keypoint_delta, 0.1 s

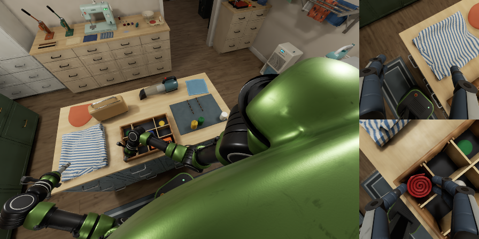R -342 856 233, -39 91 11, 27 -1 96, 50, tips 0 -33 145, 12 34 147, -12 35 147. L -601 688 48, -48 86 15, 29 -1 96, 126, tips 0 75 145, 12 -74 147, -12 -74 147. Base. Head -34 60. Camera 933, 0 87 49, 100 0 0

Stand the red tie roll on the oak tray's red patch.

R505469503493501478509501526t500484500i500514500m500515500 L500500500 B500500500 E500500
